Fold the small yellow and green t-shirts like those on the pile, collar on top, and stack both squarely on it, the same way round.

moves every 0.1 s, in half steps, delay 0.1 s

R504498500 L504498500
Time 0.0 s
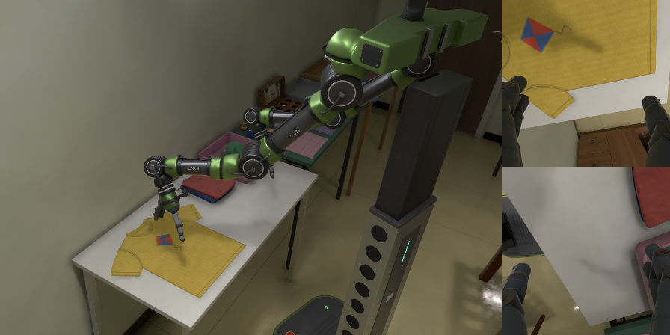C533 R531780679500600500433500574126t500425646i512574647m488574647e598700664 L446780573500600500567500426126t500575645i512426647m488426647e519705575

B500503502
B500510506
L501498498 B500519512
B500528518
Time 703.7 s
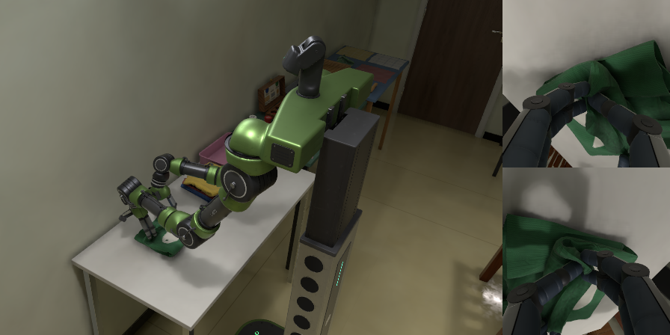C533 R438817631541588476591462516000t500488643i512503645m488501645e514753623 L423817601541588476464539585000t500511644i512495646m488495646e473757544

Rt500488502i500517501m500519501 Lt500513502i500484501m500484501
Rt500495501i500508501m500509501 Lt500506500i500493500m500493500
Ri500502501 Lt500501500m500498500
hold
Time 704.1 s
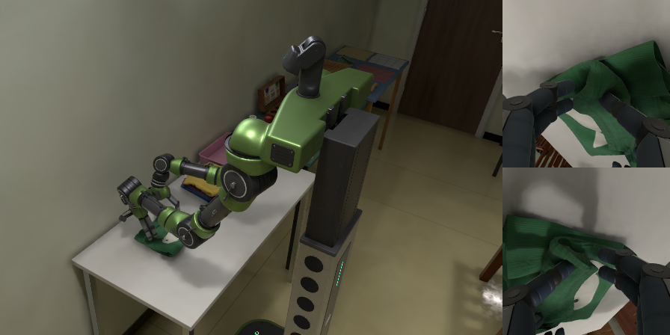C533 R438817631541588476591462516028t500477645i512522647m488522646e514753623 L423817601541588476464539585029t500524646i512478647m488478646e473757544

Ri500499500
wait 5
Rt500499500
hold
hold
hold
hold
R503494499502498505500t500497500i500502499m500501500 L501494498504502502500t500502500i500498500m500499500
R504490500503496508500 L502490496505502504500
R507482499504494515500t500498500i500502500 L503484493509504509500
R508476497505490518500m500501500 L506478492511506514500m500499500
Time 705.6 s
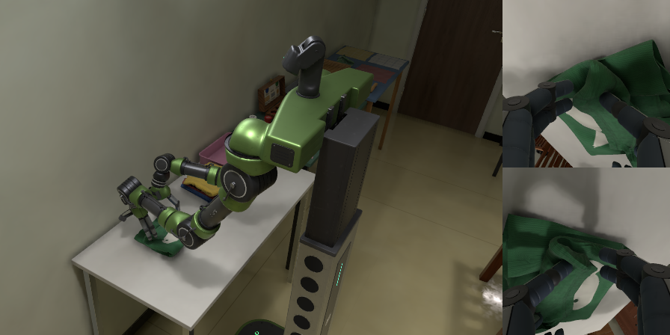C533 R438816631540589477592463517031t500475645i512523646m488523647e515754622 L423816601540589477465538586030t500524646i512477647m488477646e474757543

R513474495507488523500t500501500 L509474491514510518500
R514472493508484526500 L511472490518514519500
R517478492508482526500 L514478489518516519500
R518484491506478525500 L515484487518518519500
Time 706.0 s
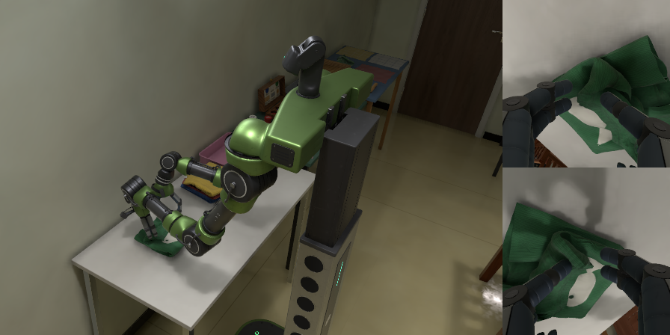C533 R439813630530594483594474522032t500475645i512524647m488524647e522759620 L423812600530594482466528590031t500525646i512476647m488476647e479761539

R520490490506478525500 L517492488518522519500
R523496489507476523500 L521496488517524517500
R525498485508476521500 L524498487515526516500
R527500484507476519500 L528498487516526514500
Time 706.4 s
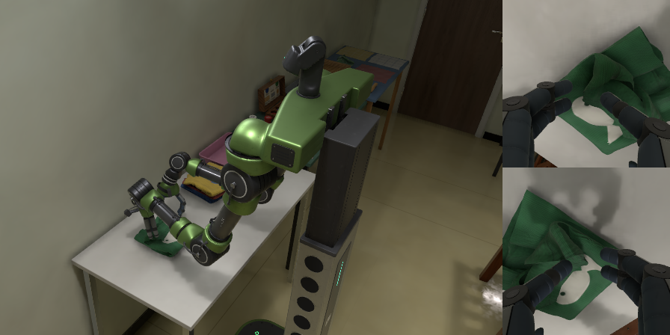C533 R442811629517598490593487533031t500475645i512524647m488524647e531764617 L426811598518598489475515596031t500525646i512476647m488476647e486765533

R528500482507476519500 L531500486514528513500
R530500483506476516500 L532502484512530512500
R531502481506476516500 L534502485510532511500
R531502481505476513500 L534502485508532511500
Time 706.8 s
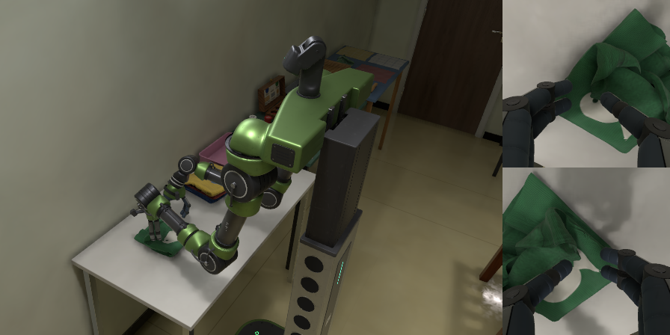C533 R446811626508600496589495546031t500475645i512524647m488524647e540767614 L430811596509600495490505599031t500525646i512476647m488476647e493768527

R531504481504478511500 L533502487508530511500
R526504481503480508500 L530504488506526507500
R522504486504484506500 L525504489504520506500
R516502490503488504500 L519502493503516504500
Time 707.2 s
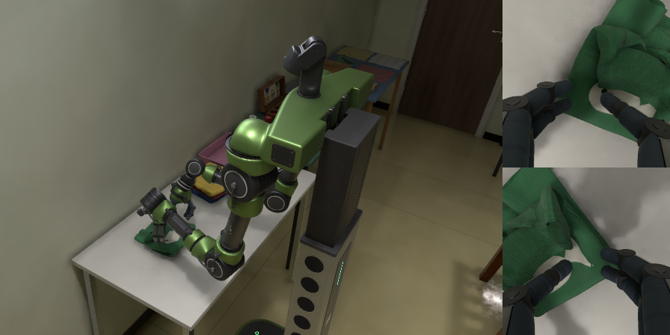C533 R450812623501600499582500557031t500475645i512524647m488524647e547769612 L435812594502600499508501600031t500525646i512476647m488476647e499770523

R510500493
hold
hold
hold
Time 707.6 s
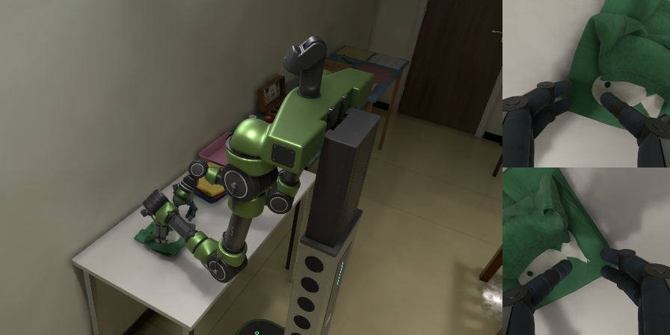C533 R452812622499600500579500561031t500475645i512524647m488524647e549769612 L437812593500600500514500599031t500525646i512476647m488476647e500770521

R504502497501498498500 L505500498497502501500
R505504498504496495500 L508504497495504502500
R508508497506494492500 L513510495489506504500
R508512497510492489500 L516516494485508504500
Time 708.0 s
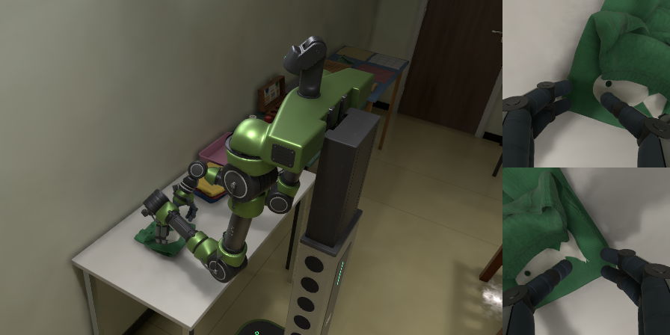C533 R453813622501600501578498562031t500475645i512524647m488524647e549769612 L438812593500600498516502599031t500525646i512476647m488476647e500770521

R508518497510492487500 L515522496483508503500
R503524499510492487500 L510528498485508504500
R495524502 L501528503490506502500
R484522506503496495500 L489524508
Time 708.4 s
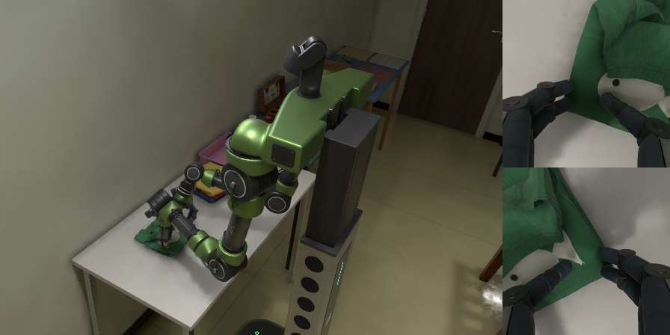C533 R453816622508599507575489565031t500475645i512524647m488524647e547769612 L440816592498599489520511597031t500525646i512476647m488476647e500770522

R477514511 L479516512
R471506515 L473508516
R471502515 L470500517
R471500515 L469498514
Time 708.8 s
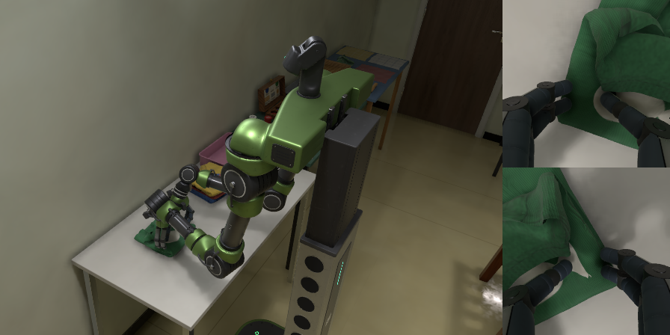C533 R449818624510599508574488566031t500475645i512524647m488524647e542768613 L436819594497599488521512597031t500525646i512476647m488476647e498769525

R474498514 L469498514
R472498513 L469498514
R472498513 L468498516
R472498513 L468498516
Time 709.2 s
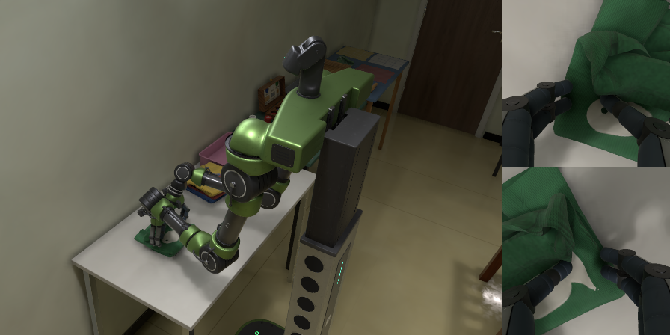C533 R444819626510599508574488566031t500475645i512524647m488524647e537766614 L431819597497599488521512597031t500525646i512476647m488476647e493768528

R471498515 L468498516
R471498515 L468498516
R469498514 L468498516
R469498514 L470498517
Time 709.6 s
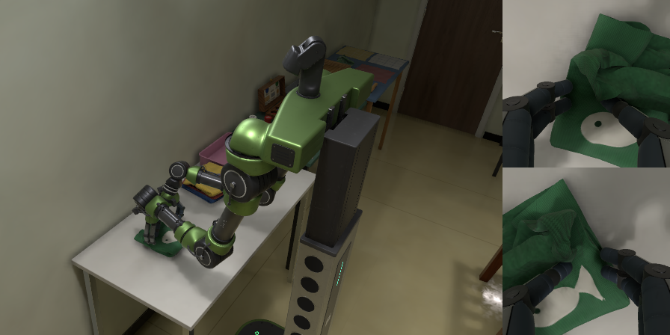C533 R439819629510599508574488566031t500475645i512524647m488524647e532764616 L425819600498599488521512597031t500525646i512476647m488476647e488766532

R468498516 L470496517
R468498516 L470496517
R470498517 L470496517
R471498515 L470496517
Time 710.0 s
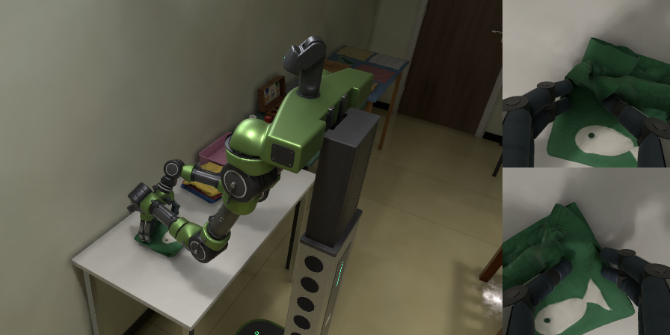C533 R434819632510599508574488566031t500475645i512524647m488524647e526761617 L419819603498599488521512597031t500525646i512476647m488476647e484764536

R472498513 L474496514
R474498512 L476496513
R480498510 L481496509
R486498507 L486498507
